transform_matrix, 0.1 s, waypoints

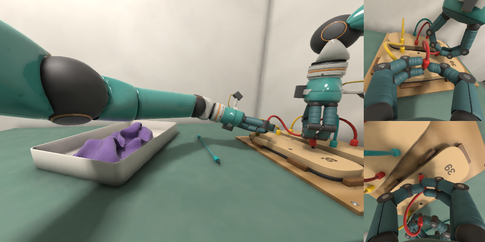R 513 -306 53, 1 1 -100, -88 48 -1, 0, tips 0 -9 131, 12 3 130, -12 5 131. L 570 -238 63, -11 -95 -28, -97 5 23, 7, tips 0 14 130, 12 -11 131, -12 -9 131. Base. Camera 195 5 161, 98 5 -20, 6 -100 0
right matrix: -0.480 -0.877 0.009 0.513 -0.877 0.480 0.006 -0.306 -0.009 -0.005 -1.000 0.053; gripper: 0.000; thumb: 0.000 -0.009 0.131; index: 0.012 0.003 0.130; middle: -0.012 0.005 0.131
left matrix: 0.201 -0.973 -0.114 0.570 -0.297 0.051 -0.954 -0.238 0.933 0.226 -0.279 0.063; gripper: 0.007; thumb: 0.000 0.014 0.130; index: 0.012 -0.011 0.131; middle: -0.012 -0.009 0.131
base: 0.000 0.000 0.000

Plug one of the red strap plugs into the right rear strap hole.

right matrix: -0.488 -0.873 0.006 0.514 -0.873 0.488 0.004 -0.312 -0.006 -0.003 -1.000 0.052; thumb: 0.000 -0.001 0.125; index: 0.012 -0.003 0.127; middle: -0.012 -0.002 0.127
left matrix: 0.201 -0.973 -0.114 0.570 -0.297 0.051 -0.954 -0.238 0.934 0.226 -0.279 0.063; gripper: 0.003; thumb: 0.000 0.013 0.129; index: 0.012 -0.008 0.129; middle: -0.012 -0.006 0.129
